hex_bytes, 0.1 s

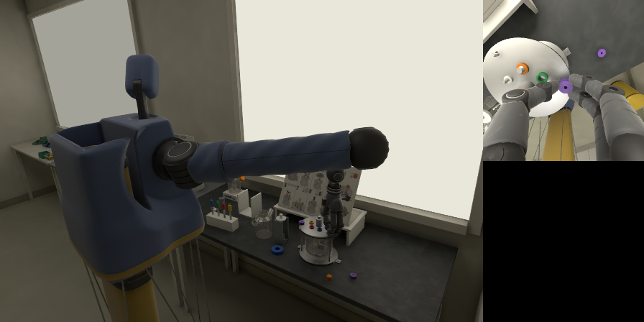R 349 768 1224, -6 100 0, 22 1 -97, 15, tips 0 -18 176, 15 19 177, -15 19 178. Base. Camera 954, -2 33 95, 100 6 0

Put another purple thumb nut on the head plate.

8068097FF822801A47FFC800800800800800800800800800800800800
